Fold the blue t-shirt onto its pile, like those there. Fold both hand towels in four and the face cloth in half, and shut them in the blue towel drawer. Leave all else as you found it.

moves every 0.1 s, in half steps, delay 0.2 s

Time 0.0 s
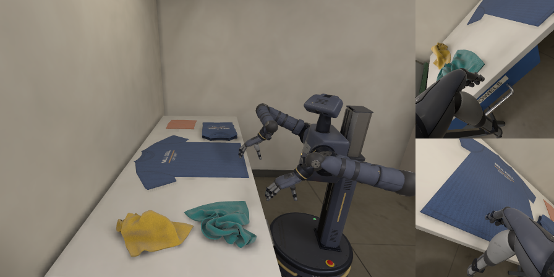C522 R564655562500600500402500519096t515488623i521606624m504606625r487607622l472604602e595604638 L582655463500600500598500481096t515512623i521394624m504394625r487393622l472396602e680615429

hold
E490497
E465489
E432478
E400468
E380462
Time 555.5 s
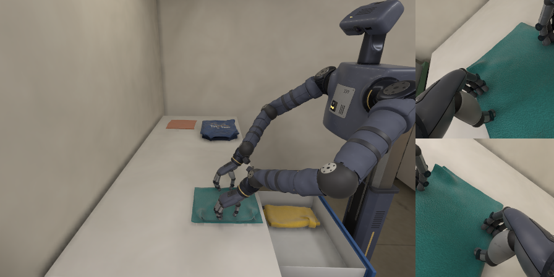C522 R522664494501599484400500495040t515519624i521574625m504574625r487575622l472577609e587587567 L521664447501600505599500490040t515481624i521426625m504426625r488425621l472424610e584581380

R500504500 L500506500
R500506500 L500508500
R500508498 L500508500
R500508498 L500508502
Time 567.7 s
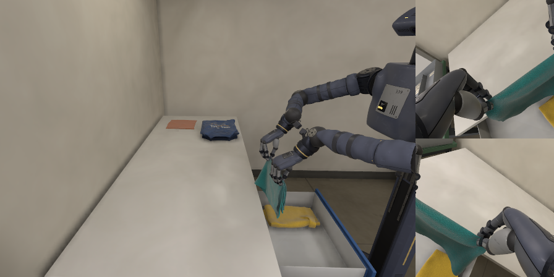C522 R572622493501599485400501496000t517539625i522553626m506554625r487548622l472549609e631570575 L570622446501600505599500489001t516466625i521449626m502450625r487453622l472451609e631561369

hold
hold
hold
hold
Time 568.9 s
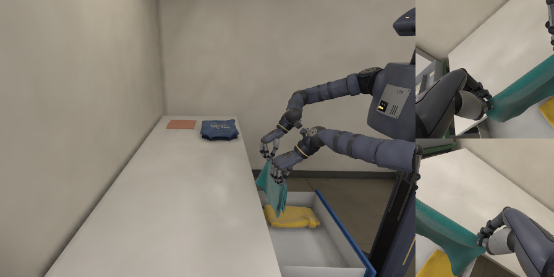C522 R572621493501599485400500496000t517539625i522553626m506554625r487548622l472549609e631570575 L571621446501600505599500489001t516466625i521449626m502450625r487453622l472451609e631561369

hold
hold
hold
hold
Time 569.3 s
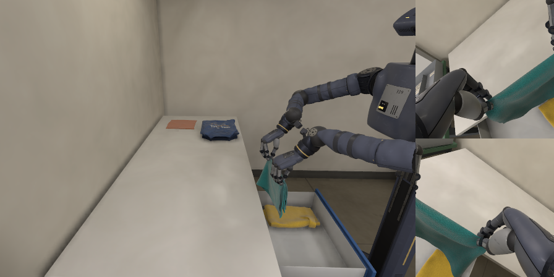C522 R572621493501599485400500496000t517539625i522553626m506554625r487548622l472549609e631570575 L571621446501600505599500489001t516466625i521449626m502450625r487453622l472451609e631561369

hold
hold
hold
hold
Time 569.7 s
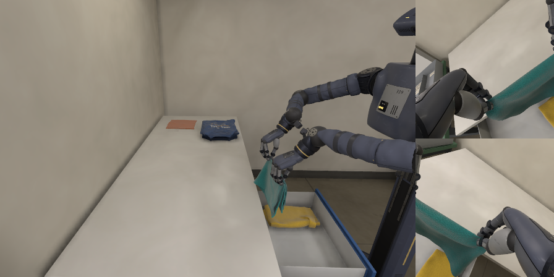C522 R572621493501599485400500496000t517539625i522553626m506554625r487548622l472549609e631570575 L571621446501600505599500489001t516466625i521449626m502450625r487453622l472451609e631561369

hold
hold
hold
hold
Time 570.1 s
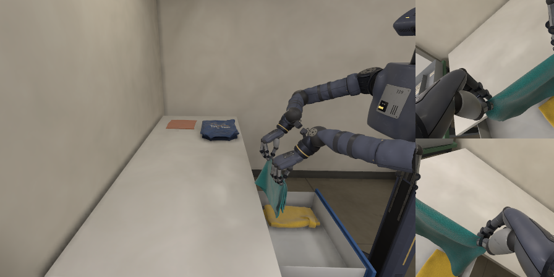C522 R572621493501599485400500496000t517539625i522553626m506554625r487548622l472549609e631570575 L571621446501600505599500489001t516466625i521449626m502450625r487453622l472451609e631561369

hold
hold
hold
hold
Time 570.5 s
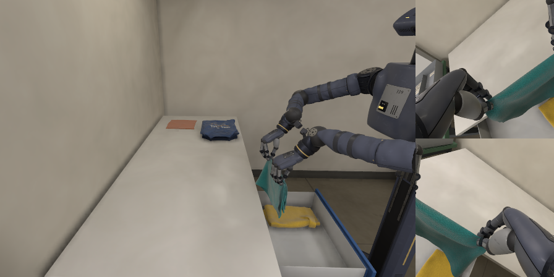C522 R572621493501599485400500496000t517539625i522553626m506554625r487548622l472549609e631570575 L571621446501600505599500489001t516466625i521449626m502450625r487453622l472451609e631561369

hold
hold
hold
hold
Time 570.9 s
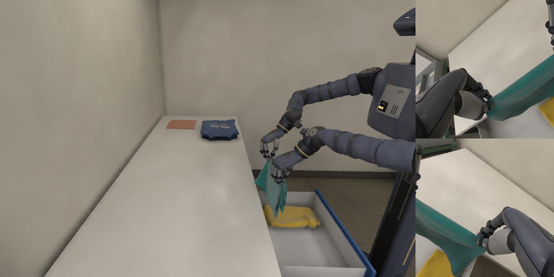C522 R572621493501599485400500496000t517539625i522553626m506554625r487548622l472549609e631570575 L571621446501600505599500489001t516466625i521449626m502450625r487453622l472451609e631561369

hold
hold
hold
hold
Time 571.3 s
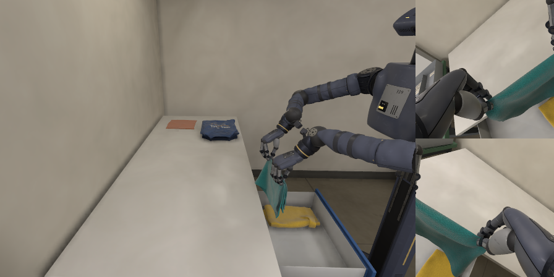C522 R572621493501599485400500496000t517539625i522553626m506554625r487548622l472549609e631570575 L571621446501600505599500489001t516466625i521449626m502450625r487453622l472451609e631561369

hold
hold
hold
hold
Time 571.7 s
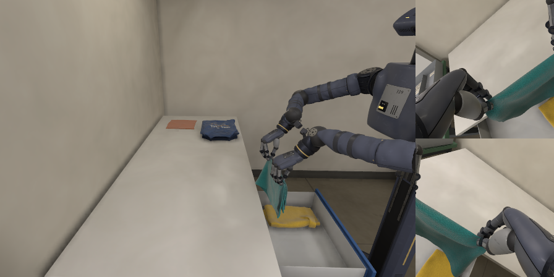C522 R572621493501599485400500496000t517539625i522553626m506554625r487548622l472549609e631570575 L571621446501600505599500489001t516466625i521449626m502450625r487453622l472451609e631561369

hold
hold
hold
hold
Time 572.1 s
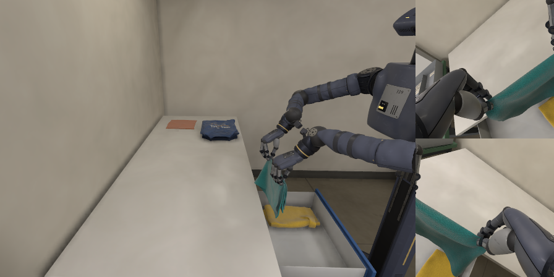C522 R572621493501599485400500496000t517539625i522553626m506554625r487548622l472549609e631570575 L571621446501600505599500489001t516466625i521449626m502450625r487453622l472451609e631561369

hold
hold
hold
hold
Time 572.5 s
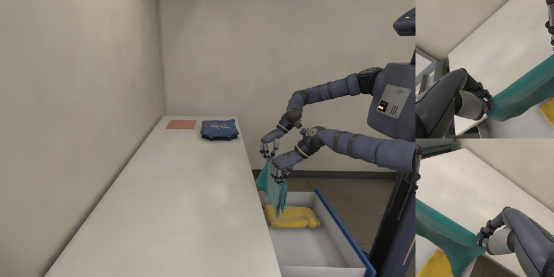C522 R572621493501599485400500496000t517539625i522553626m506554625r487548622l472549609e631570575 L571621446501600505599500489001t516466625i521449626m502450625r487453622l472451609e631561369

hold
hold
R504500489 L504500489
R509500477 L509500477
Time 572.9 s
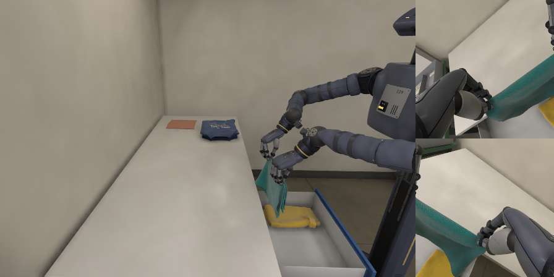C522 R572621493501599485400500496000t517539625i522553626m506554625r487548622l472549609e631570575 L571621446501600505599500489001t516466625i521449626m502450625r487453622l472451609e631561369

R512500470 L510500469
R512500468 L510500469
R512500468 L512500468
R514500468 L515500466
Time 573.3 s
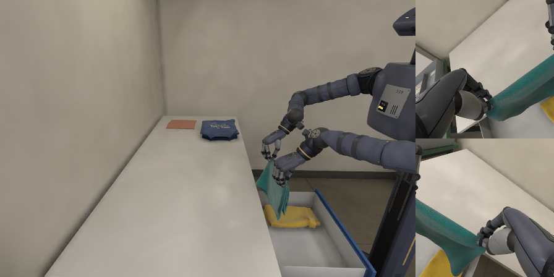C522 R574621488501599485400500496000t517539625i522553626m506554625r487548622l472549609e630571571 L572622442501600505599500490001t516466625i521449626m502450625r487453622l472451609e634560364

R517502467 L517500467
R520502463500498502500 L519500465
R521502463 L521502465
R523502464e491506476 L523504464
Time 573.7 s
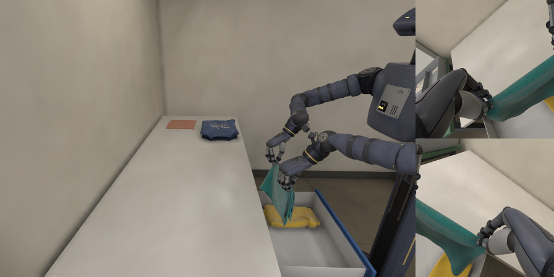C522 R577622481501599485400500496000t517539625i522553626m506554625r487548622l472549609e628574566 L576622434501600505599500489001t516466625i521449626m502450625r487453622l472451609e640559358

R525502466e491506476 L525504466
R527502467498500500500e494508476 L527502469
R531506469 L528502471
R532506474 L532504472
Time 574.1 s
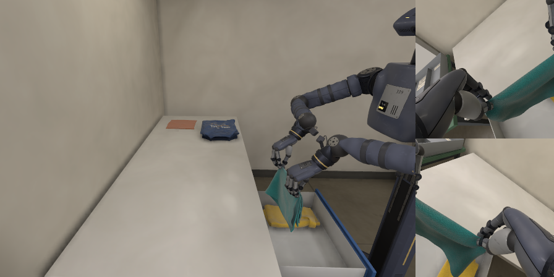C522 R582622474500599485400499495000t517539625i522553626m506554625r487548622l472549609e626575562 L580622428501600505599500489001t516466625i521449626m502450625r487453622l472451609e645558354

R538506475 L536508474
R542508476 L539508477
R547512477500500498500 L547512477500500498500
R551516477501500496500e502516482 L554516476499500496500
